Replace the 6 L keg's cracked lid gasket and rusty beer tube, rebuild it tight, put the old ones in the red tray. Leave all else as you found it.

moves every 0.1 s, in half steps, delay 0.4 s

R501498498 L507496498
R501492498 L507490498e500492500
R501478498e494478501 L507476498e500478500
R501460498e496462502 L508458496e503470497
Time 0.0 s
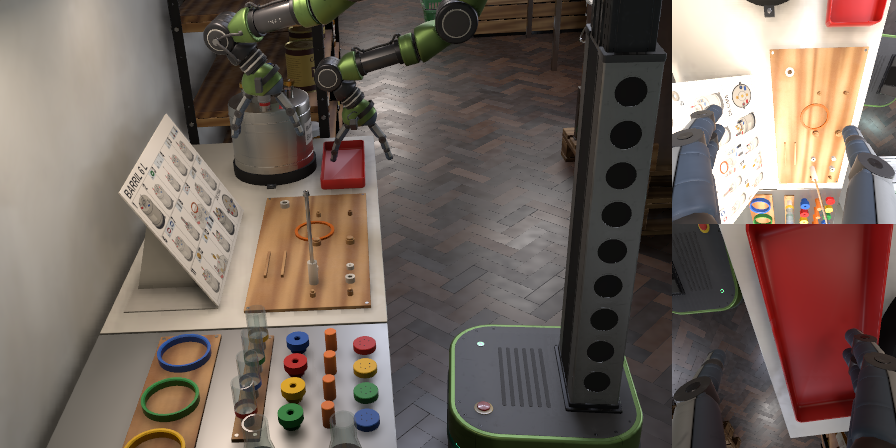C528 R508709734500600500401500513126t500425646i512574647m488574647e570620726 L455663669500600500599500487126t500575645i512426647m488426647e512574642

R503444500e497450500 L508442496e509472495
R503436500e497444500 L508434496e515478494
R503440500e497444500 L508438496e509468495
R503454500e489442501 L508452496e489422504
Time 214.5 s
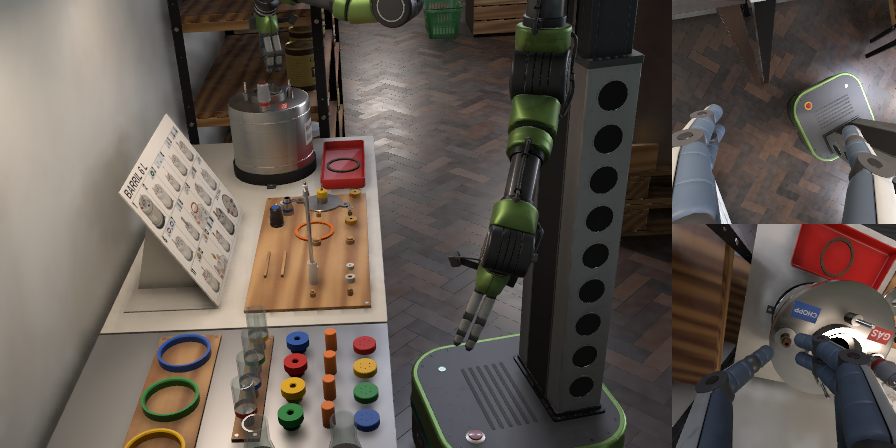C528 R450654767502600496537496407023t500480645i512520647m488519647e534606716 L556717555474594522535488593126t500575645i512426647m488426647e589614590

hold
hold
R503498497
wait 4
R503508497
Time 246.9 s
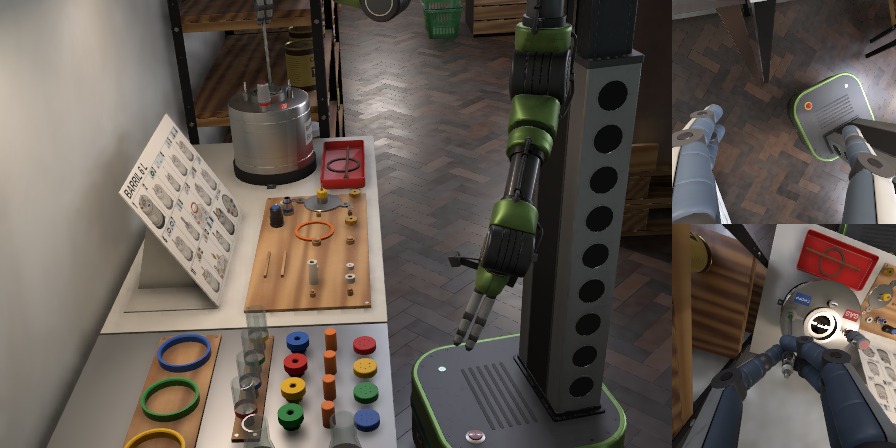C528 R448624767499600503537503407000t500493645i512504646m488504646e528603718 L556717555474594522535488593126t500575645i512426647m488426647e589614590

R503578500
R503578500
R501576498
R503572500
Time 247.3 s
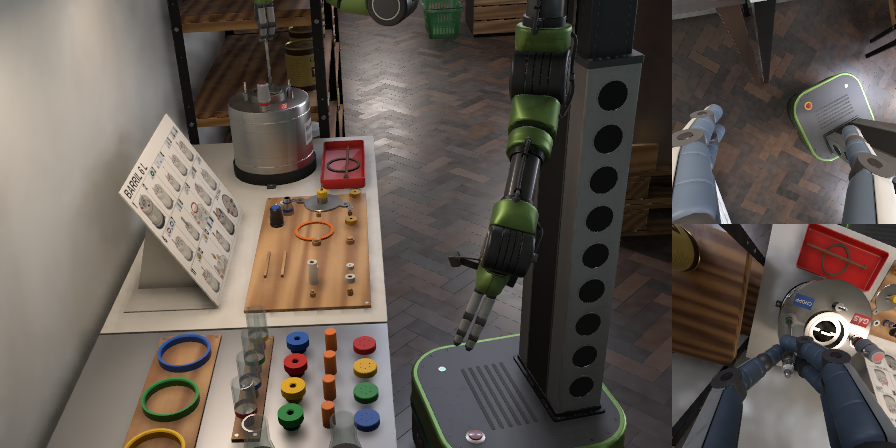C528 R448636767499600503537503407000t500493645i512504646m488504646e531605716 L556717555474594522535488593126t500575645i512426647m488426647e589614590

R503564500
R503554500
R503540500
R501528498
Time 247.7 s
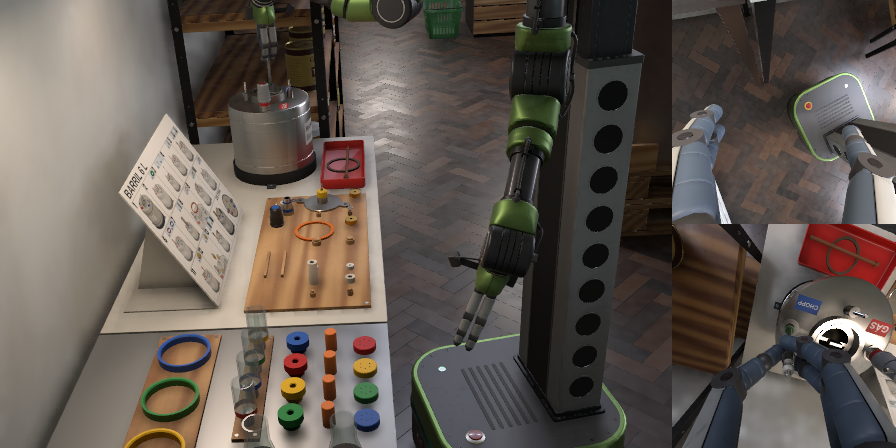C528 R448650767499600503537503407000t500493645i512504646m488504646e534607715 L556717555474594522535488593126t500575645i512426647m488426647e589614590

R501516498
hold
hold
hold
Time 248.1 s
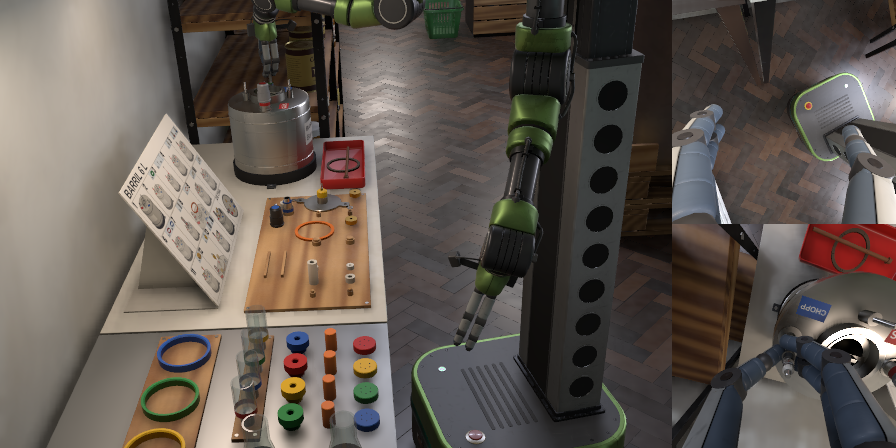C528 R448659767499600503537503407000t500493645i512504646m488504646e535607715 L556717555474594522535488593126t500575645i512426647m488426647e589614590

hold
Rt500497500i500503500m500504500
Rt500490500i500511500m500511500
Rt500487500i500516500m500515500
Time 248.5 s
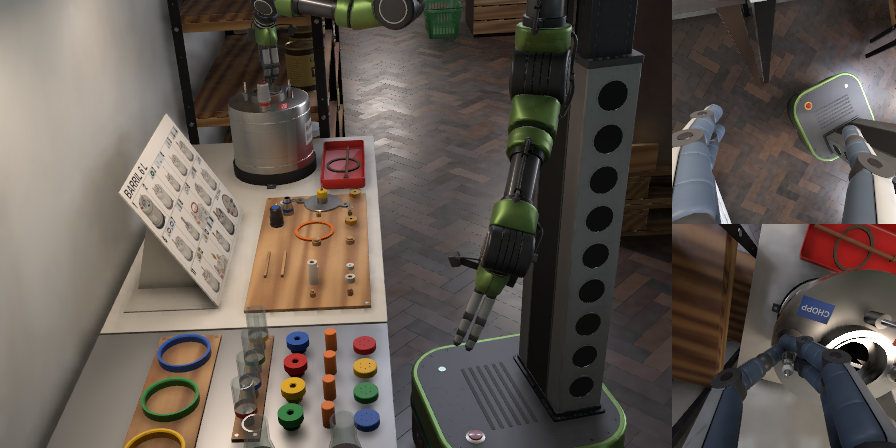C528 R448661767499600503537503407000t500493645i512504646m488504646e535607715 L556717555474594522535488593126t500575645i512426647m488426647e589614590

Rt500489500i500515500m500514500
Ri500510500m500511500
Rt500497500i500504500m500504500
hold
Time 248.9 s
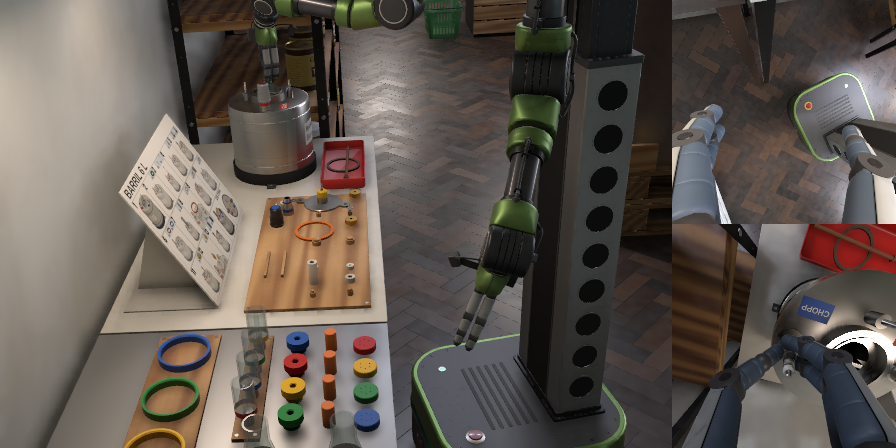C528 R448661767499600503537503407005t500487645i512509646m488510646e535607715 L556717555474594522535488593126t500575645i512426647m488426647e589614590

hold
hold
hold
R503466500500498500500t500493500i500507500m500507500
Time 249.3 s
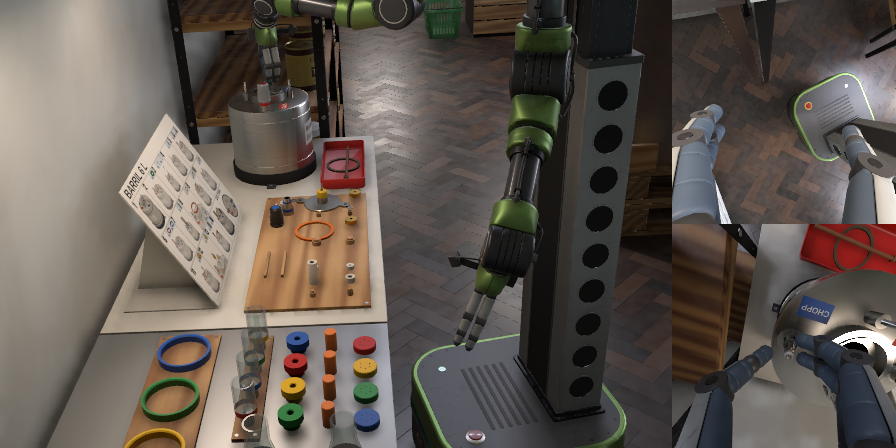C528 R448661766499600503537503407025t500479645i512521646m488521646e535607715 L556717555474594522535488593126t500575645i512426647m488426647e589614590

R504432498500496500500
R507398488500492500500t500494500
R514386470498490499500
R525400438498484499500
R538426409497480497500
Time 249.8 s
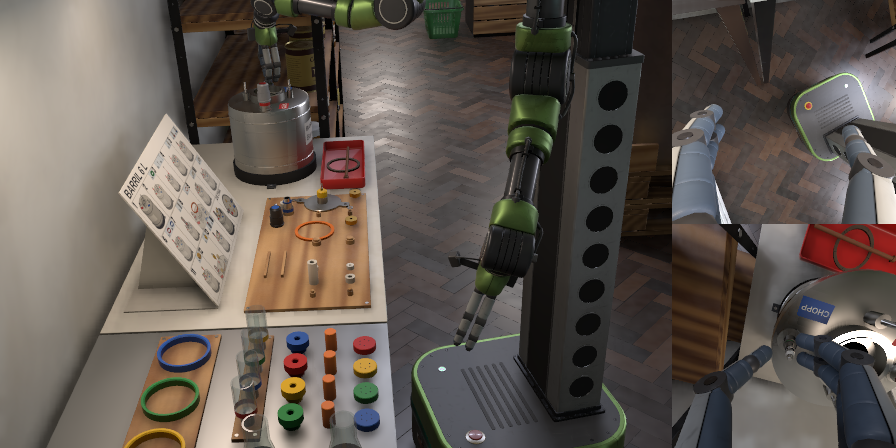C528 R448659766499600503538503407031t500476645i512524646m488524646e535607715 L556717555474594522535488593126t500575645i512426647m488426647e589614590

R546460386497476497500
R551484374497476497500
R553500368497476497500
R552508367497476497500
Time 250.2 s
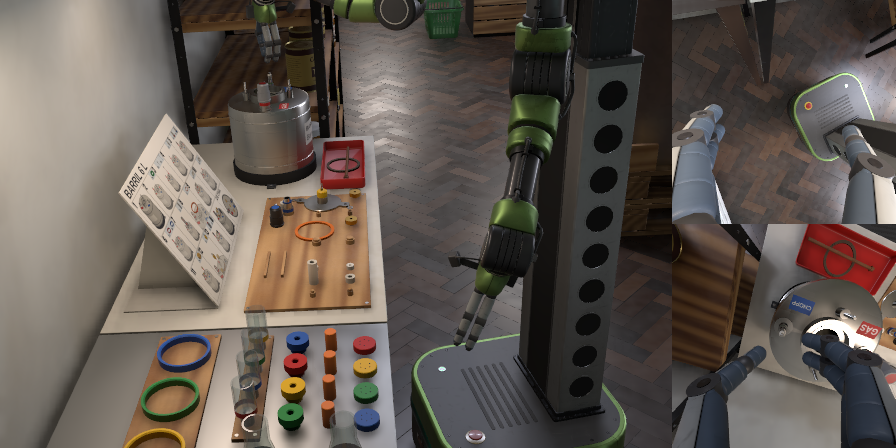C528 R449644763499600503542503409039t500472645i512528646m488528646e536608714 L556717555474594522535488593126t500575645i512426647m488426647e589614590

R549516367497476497500
R545524369497474497500
R541534371497474497500
R534544373495472496500
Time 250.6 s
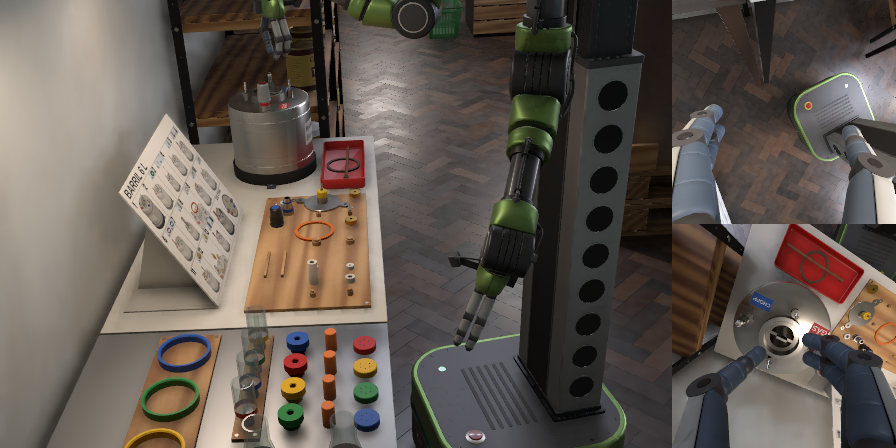C528 R458639741500600502555501417039t500471645i512528646m488528646e549612705 L556717555474594522535488593126t500575645i512426647m488426647e589614590

R526556376495472496500
R517568380495472496500
R508580388497474497500
R502590393497474497500
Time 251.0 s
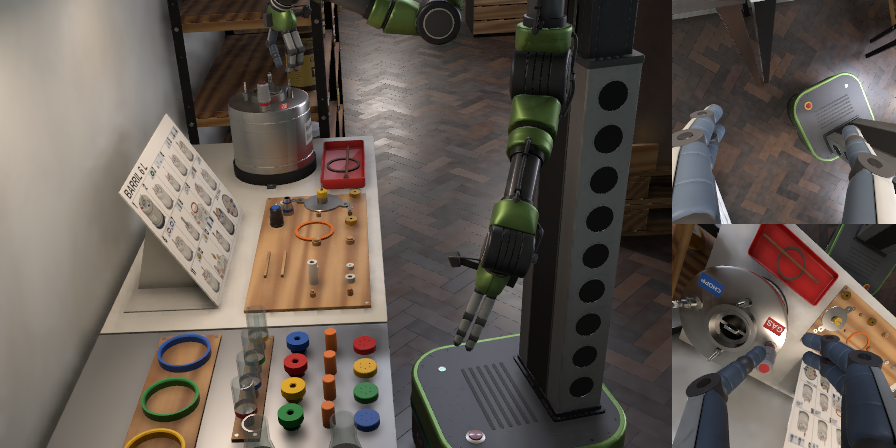C528 R465643719501600501567500425039t500471645i512528646m488528646e559614701 L556717555474594522535488593126t500575645i512426647m488426647e589614590

R494598403496474499500
R488604410496474499500
R483608416496474499500
R480612420496474499500
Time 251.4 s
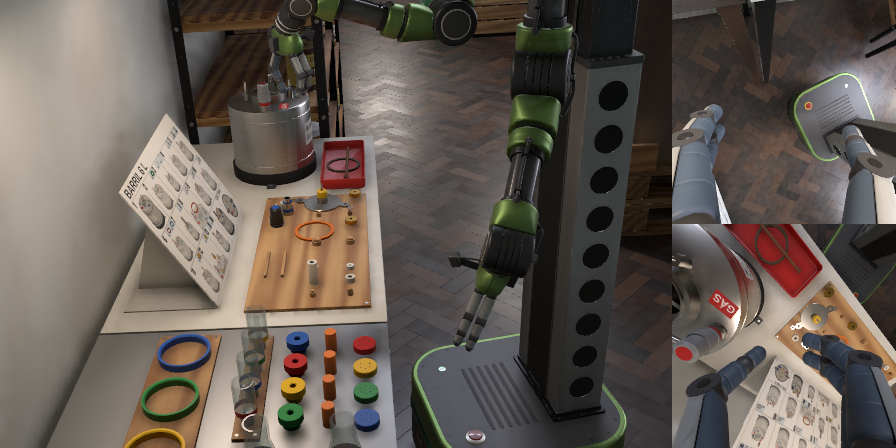C528 R468653702503600500576497435039t500471645i512528646m488528646e563614700 L556717555474594522535488593126t500575645i512426647m488426647e589614590

R482616424496474499500
R483616429496476499500
R488610442496478499500
R491600457497482500500
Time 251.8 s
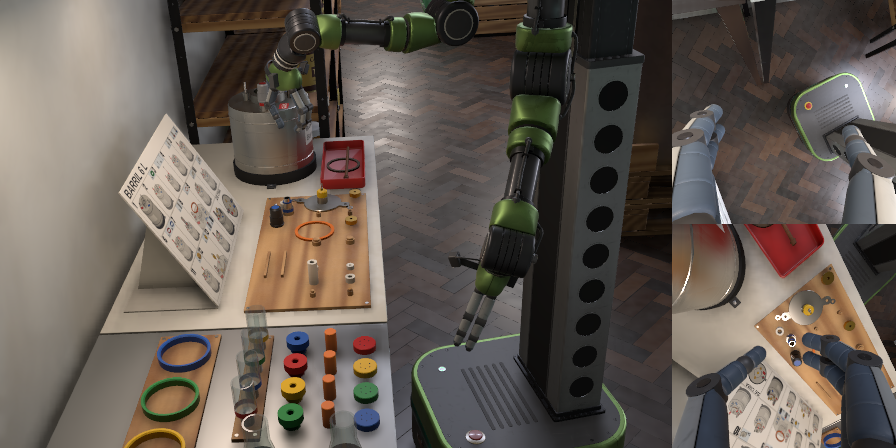C528 R465672685505600499586495449039t500471645i512528646m488528646e561614698 L556717555474594522535488593126t500575645i512426647m488426647e589614590

R496582476497488500500
R499560489500492500500
R500534497
hold
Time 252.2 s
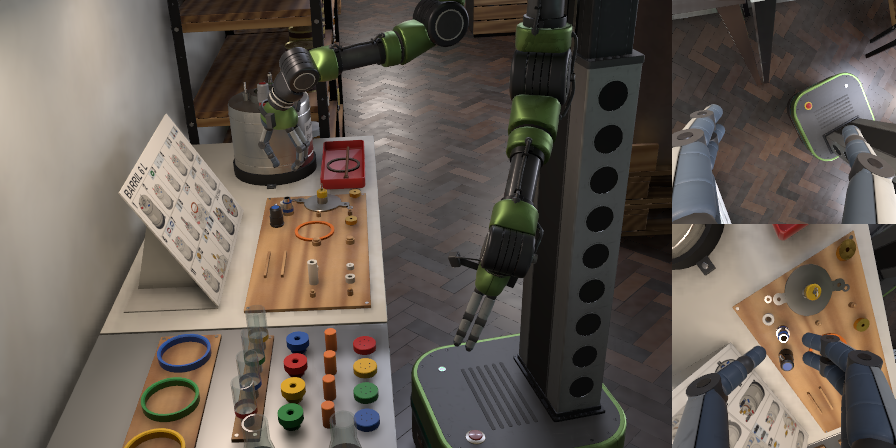C528 R463691673506600498592493461039t500471645i512528646m488528646e554613695 L556717555474594522535488593126t500575645i512426647m488426647e589614590

R502504501499498502500
hold
hold
hold
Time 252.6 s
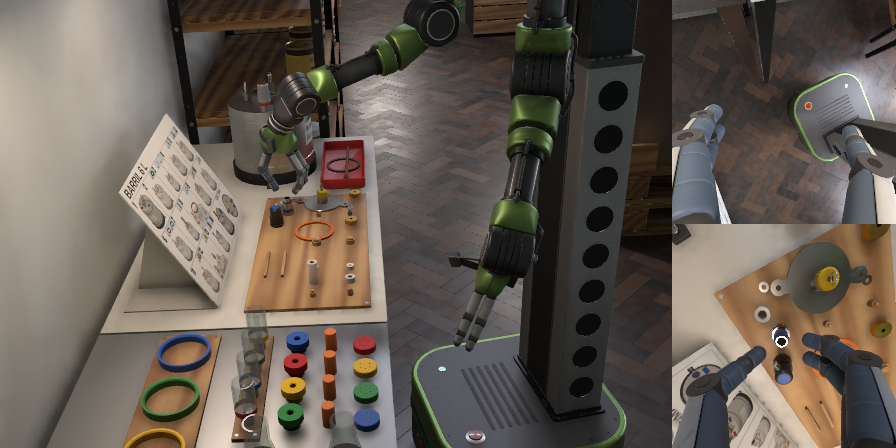C528 R462700671507600498594493465039t500471645i512528646m488528646e550613694 L556717555474594522535488593126t500575645i512426647m488426647e589614590

hold
hold
hold
R500500503
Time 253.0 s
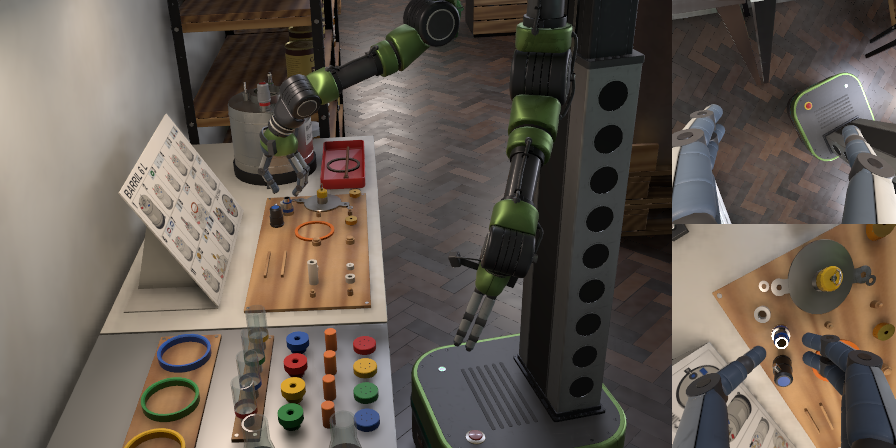C528 R462701671506600498594493466039t500471645i512528646m488528646e551613694 L556717555474594522535488593126t500575645i512426647m488426647e589614590

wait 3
R500516503
R497534503
R497554503
R497562503
R500554503
R502538501
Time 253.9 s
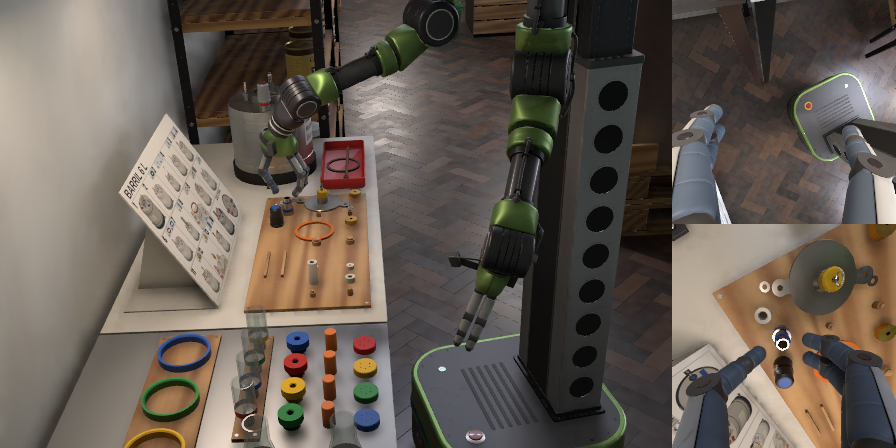C528 R462703671506600498594493466039t500471645i512528646m488528646e550612693 L556717555474594522535488593126t500575645i512426647m488426647e589614590

R502522501
hold
R502502501
hold
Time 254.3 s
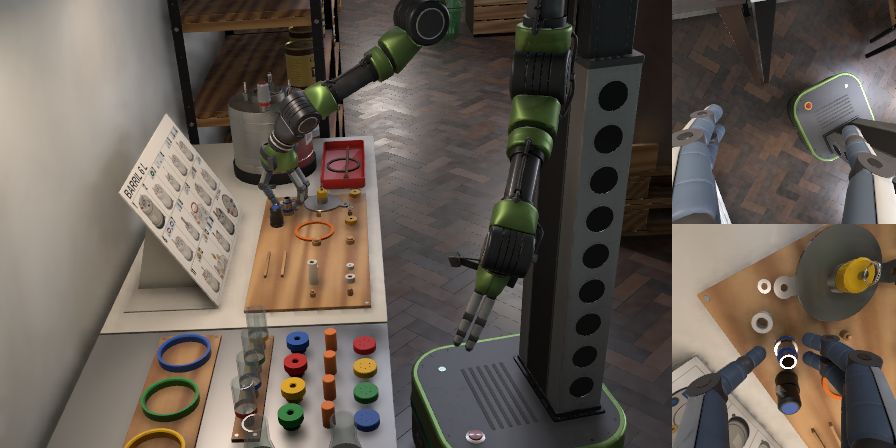C528 R461712672507600498594493466039t500471645i512528646m488528646e544611692 L556717555474594522535488593126t500575645i512426647m488426647e589614590

hold
Rt500505500i500496500m500496500
hold
Rt500505500i500496500m500496500
Rt500505500i500496500m500496500
Rt500505500i500496500m500496500
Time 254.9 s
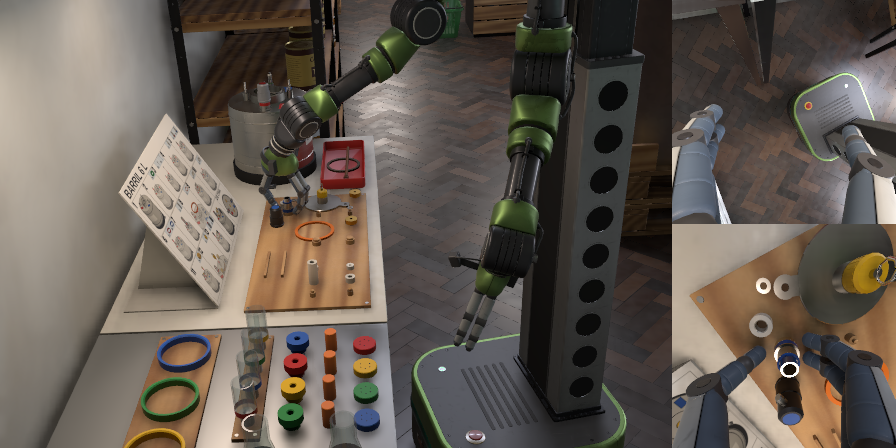C528 R461713671506600498594493466039t500471645i512528646m488528646e543611691 L556717555474594522535488593126t500575645i512426647m488426647e589614590

Rt500505500i500496500m500496500
Rt500505500i500496500m500496500
Rt500505500i500496500m500496500
Rt500499500i500496500m500499500
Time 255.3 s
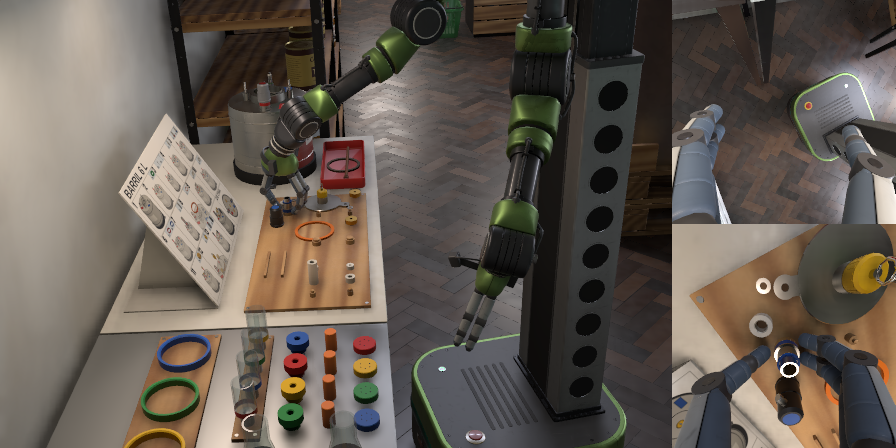C528 R461713671506600498594493466028t500478645i512523646m488523646e543611691 L556717555474594522535488593126t500575645i512426647m488426647e589614590

Rt500499500i500496500m500501500
Rt500505498i500498499m500497499
Rt500511496i500495498m500493498
Rt500510497i500497499m500494499
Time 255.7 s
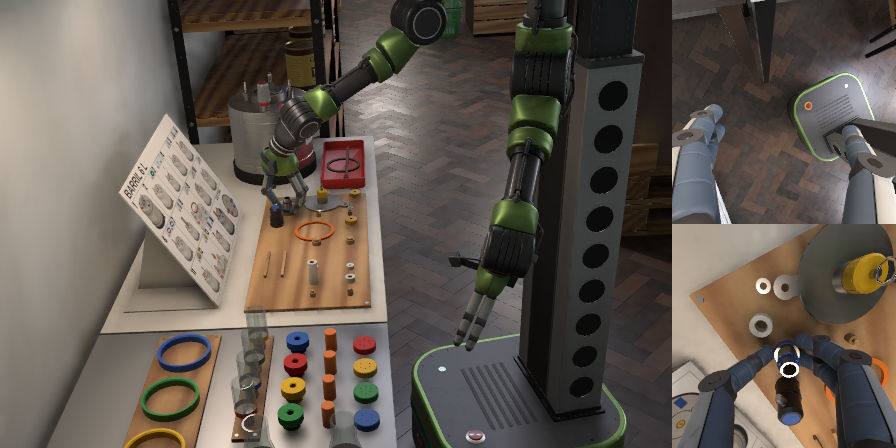C528 R461713671506600498594493466020t500482646i512519646m488520647e543611691 L556717555474594522535488593126t500575645i512426647m488426647e589614590

Ri500495498m500494498
Rt500508497i500494498m500493498
hold
hold
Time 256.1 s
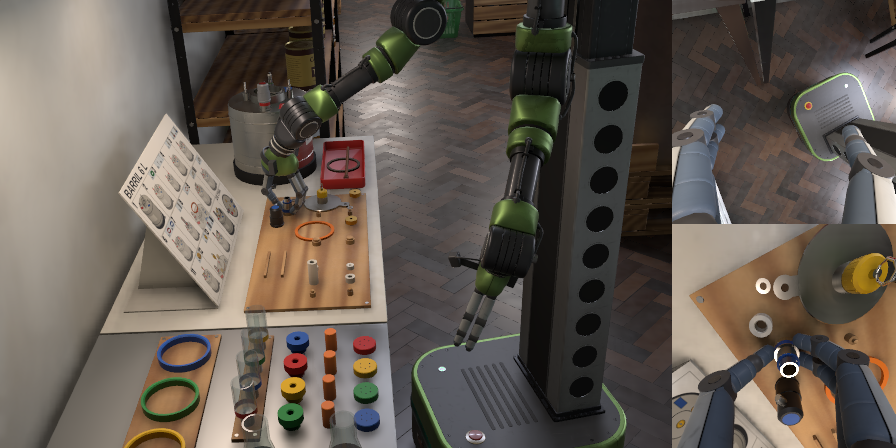C528 R461713671506600498594493466018t500484645i512518646m488520646e543611691 L556717555474594522535488593126t500575645i512426647m488426647e589614590

R502494501
R502488501
R502478501
R502464501
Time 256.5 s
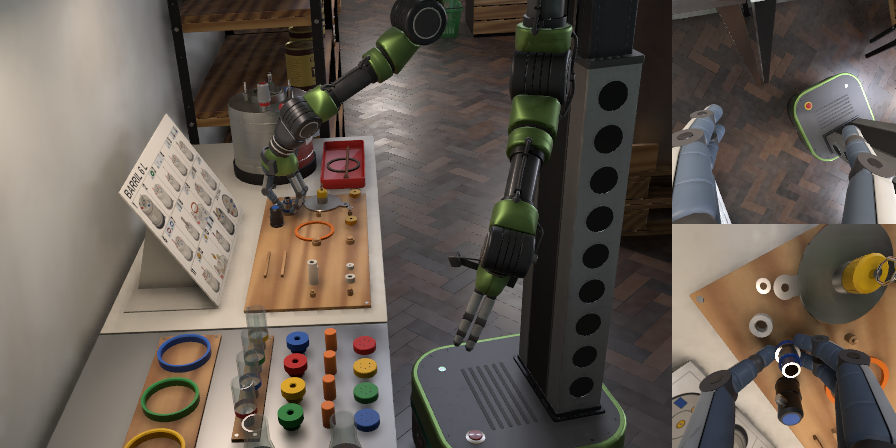C528 R461713671506600498594493466018t500484645i512518646m488520646e543611691 L556717555474594522535488593126t500575645i512426647m488426647e589614590

R502442501500502500500
R503418505500504500500
R506396515500506500500i500493497m500492497
R510378526500506500500t500509497i500492497m500491497
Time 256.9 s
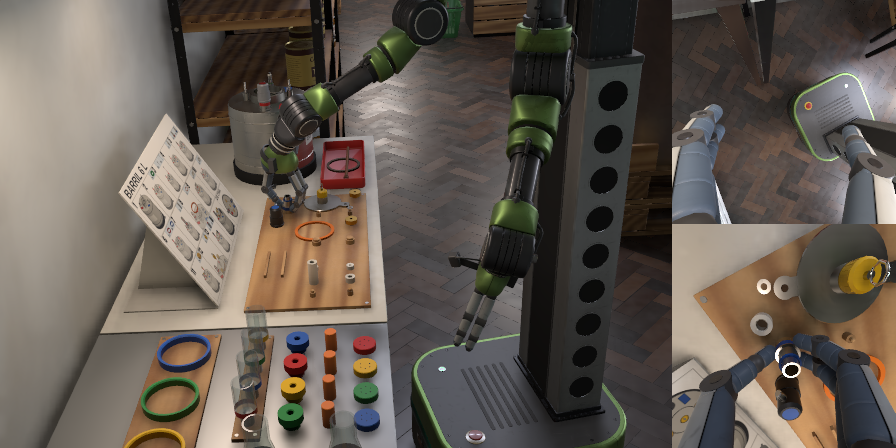C528 R461711671506600498594493466018t500484645i512518646m488520646e545611692 L556717555474594522535488593126t500575645i512426647m488426647e589614590

R513372541498508499500t500511496i500491497m500490497
R517372552498510499500m500490497
R520376565500512497500
R523380573501512498500
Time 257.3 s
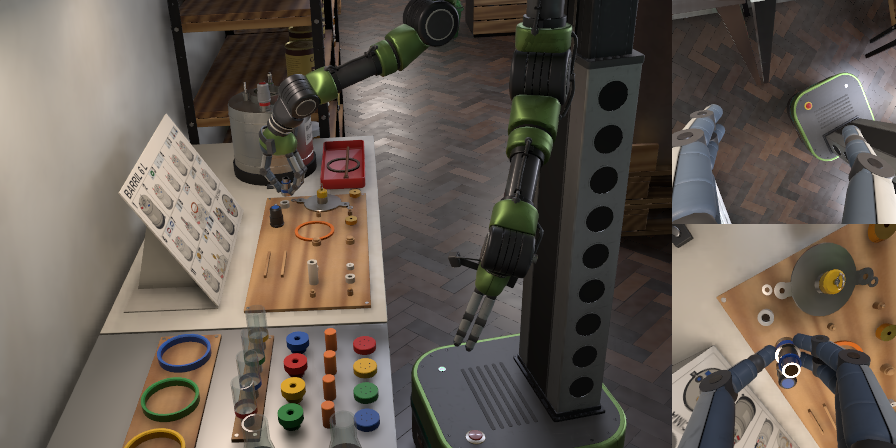C528 R461696673506600498593494463018t500484645i512518646m488519646e553613695 L556717555474594522535488593126t500575645i512426647m488426647e589614590

R524384579501512498500
R524388584500512500500
R519392590500514500500
R514398597500514500500
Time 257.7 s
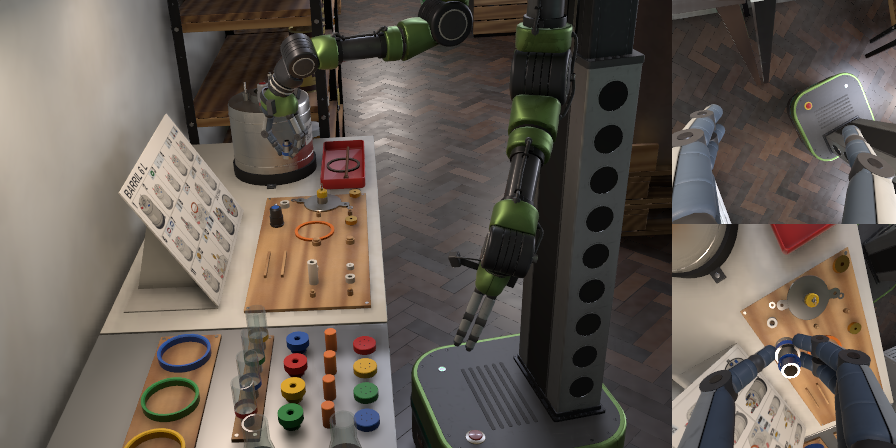C528 R464678681506600497591493459017t500484645i512518646m488519646e559614698 L556717555474594522535488593126t500575645i512426647m488426647e589614590

R505406605501514498500
R497416611501514498500
R489426618501514498500
R482438624500514500500
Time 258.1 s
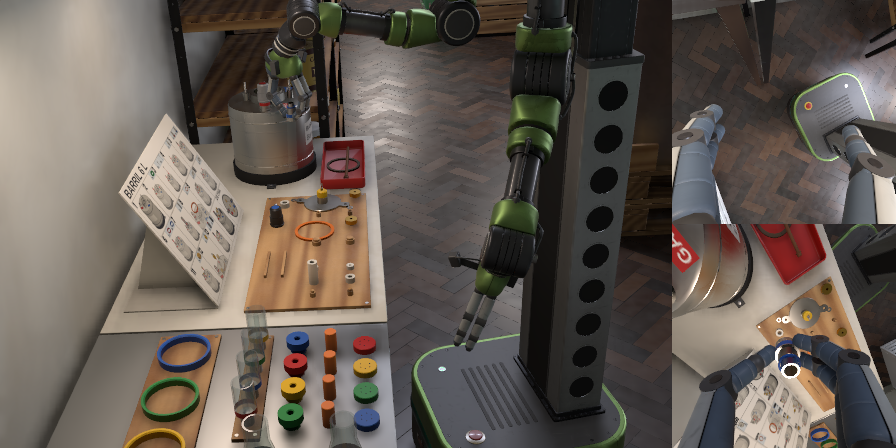C528 R467657697506600496587493451017t500484645i512518646m488519646e564614700 L556717555474594522535488593126t500575645i512426647m488426647e589614590

R475450629502514501500
R468462631502514501500
R462474632503514500500
R457482632501514498500
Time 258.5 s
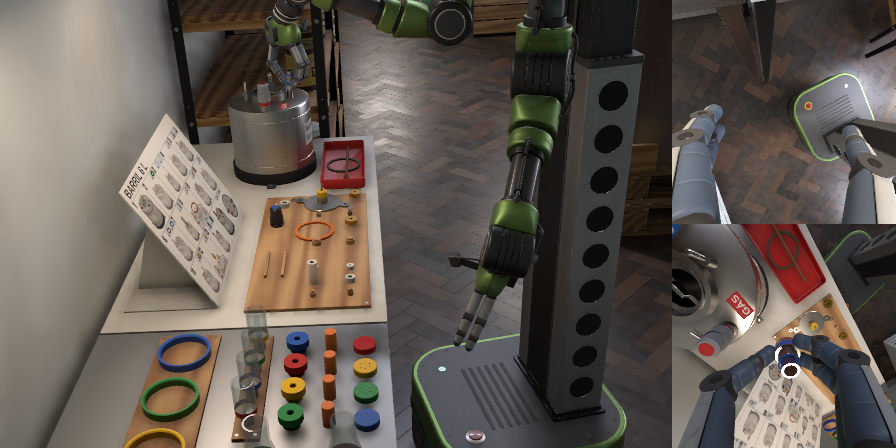C528 R466645715506600495583493445017t500484645i512518646m488519646e559614701 L556717555474594522535488593126t500575645i512426647m488426647e589614590

R454486633501514498500
R452490631502512501500
R455504628502512501500
R458522621502512501500
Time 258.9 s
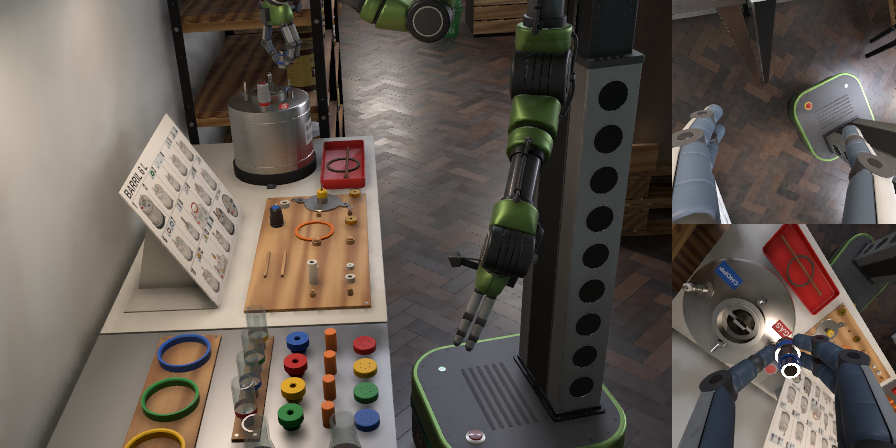C528 R461640734506600495579493439017t500484645i512518646m488519646e552613704 L556717555474594522535488593126t500575645i512426647m488426647e589614590

R468546593502512501500
R478562562502510501500
R490562531
R498550512502504501500
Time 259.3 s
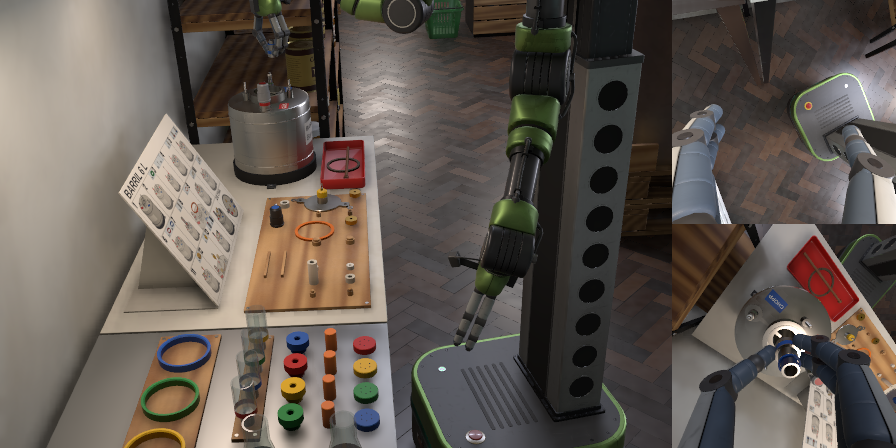C528 R452640757506600495574492433017t500484645i512518646m488519646e537608715 L556717555474594522535488593126t500575645i512426647m488426647e589614590

R502530501
hold
R503502497
hold
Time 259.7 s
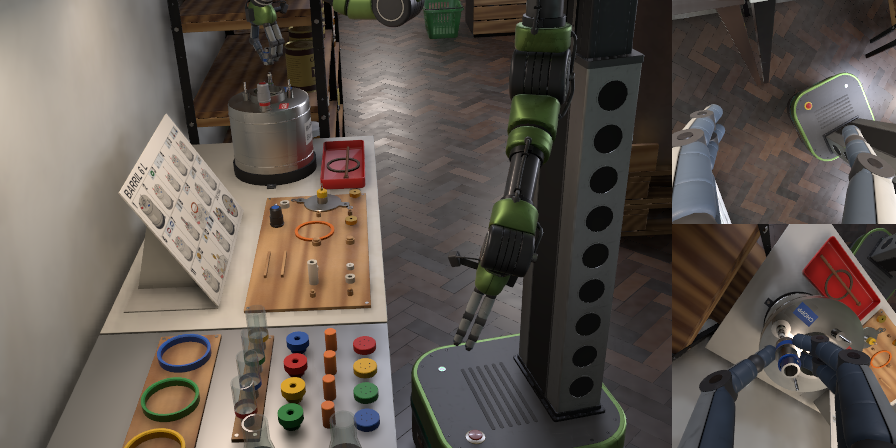C528 R449650766505600495571493430017t500484645i512518646m488519646e534606718 L556717556474594522535488593126t500575645i512426647m488426647e589614590

hold
hold
hold
hold
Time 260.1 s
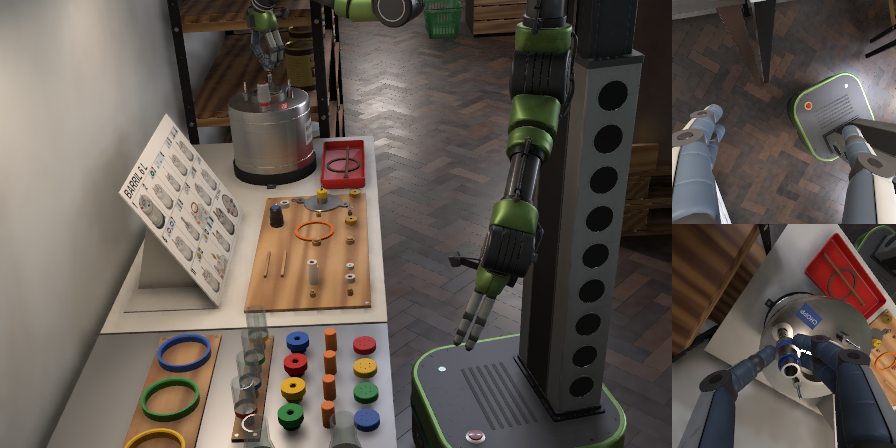C528 R449652765505600495570493429017t500484645i512518646m488519646e535607717 L556717555474594522535488593126t500575645i512426647m488426647e589614590

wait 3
R503500500
R502504501
R502508504
R502510504
R502510501
R503512500
R501512498
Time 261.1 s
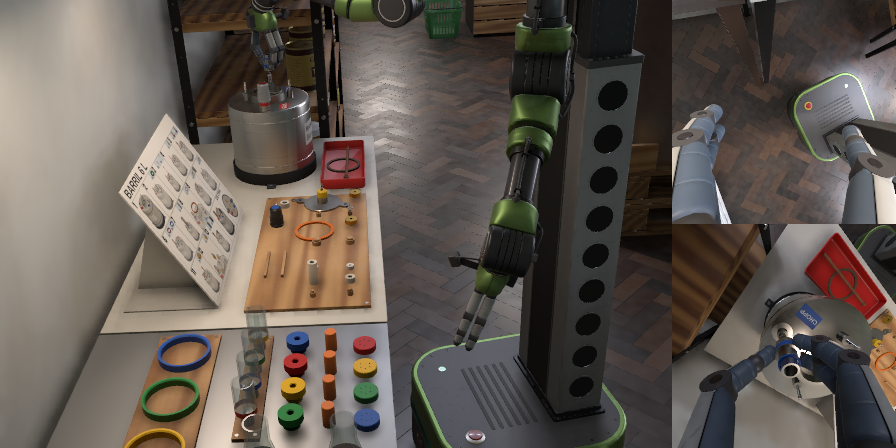C528 R449653766505600495570493429017t500484645i512518646m488519646e535607717 L556717555474594522535488593126t500575645i512426647m488426647e589614590

R503512500m500489496
R503512500
R503512500
R503512500
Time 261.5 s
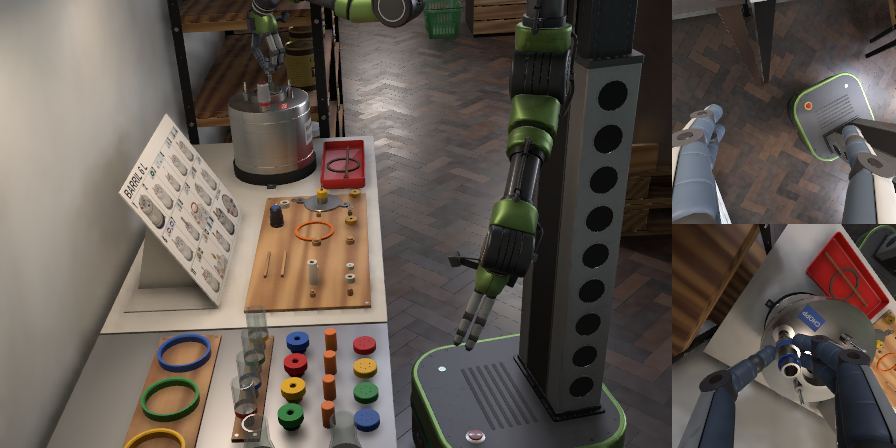C528 R449655766505600495570493429017t500484645i512518646m488519646e535607717 L556717555474594522535488593126t500575645i512426647m488426647e589614590

R501512498
R501512498
R501512498
R503510500
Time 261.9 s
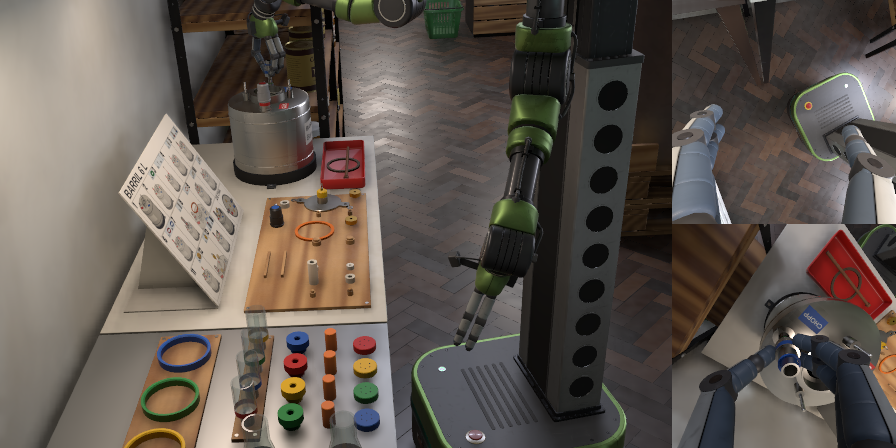C528 R449657766505600495570493429017t500484645i512518646m488519646e535607717 L556717555474594522535488593126t500575645i512426647m488426647e589614590

R503510500
R503512500
R503512500
R503512500
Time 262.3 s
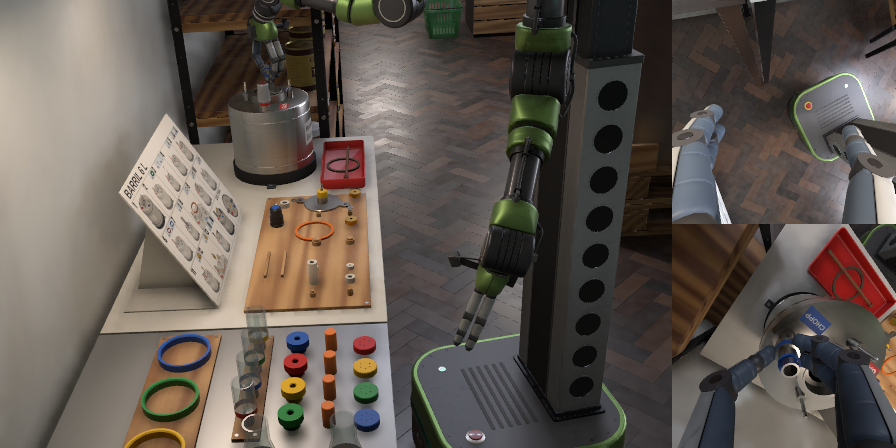C528 R448659766505600495570493429017t500484645i512518646m488519646e535607717 L556717555474594522535488593126t500575645i512426647m488426647e589614590

R503512500
R503510500
hold
R503502500
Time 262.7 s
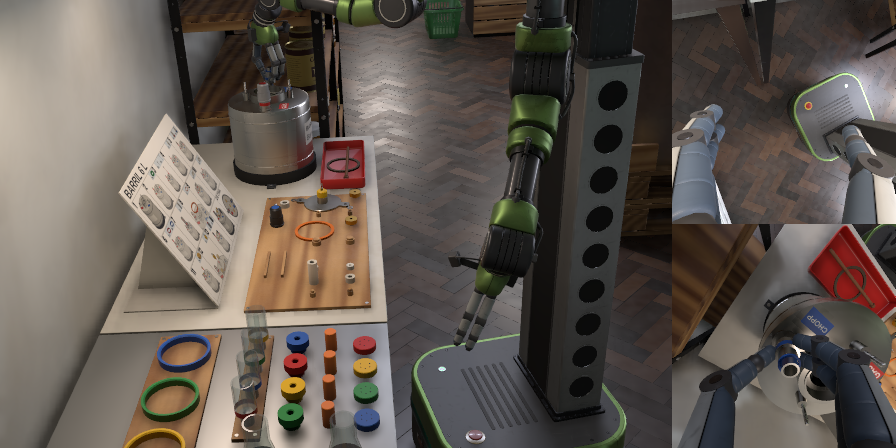C528 R449661766505600495570493429017t500484645i512518646m488519646e535607717 L556717555474594522535488593126t500575645i512426647m488426647e589614590

hold
hold
hold
R503498500500530500500
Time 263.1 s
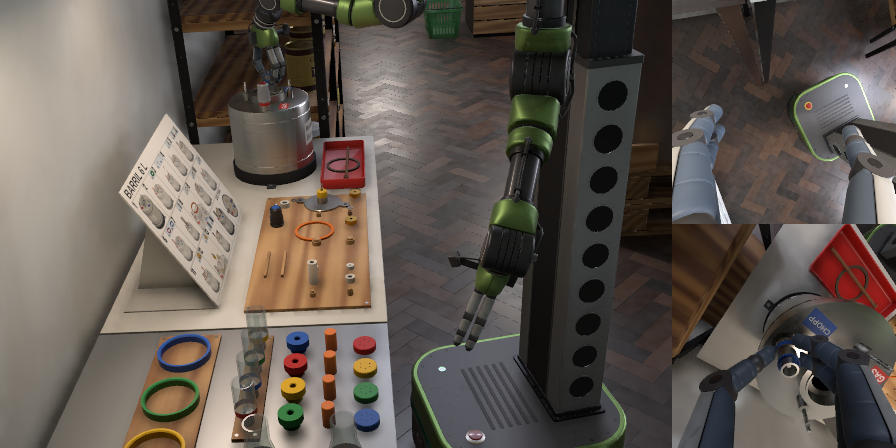C528 R448663766505600495570493429017t500484645i512517646m488519646e535607717 L556717555474594522535488593126t500575645i512426647m488426647e589614590

R506498499500562500500
R506498499500588500500
R506498499500596500500
R507498498500598500500
R507498498500600500500
R507498498500600500500
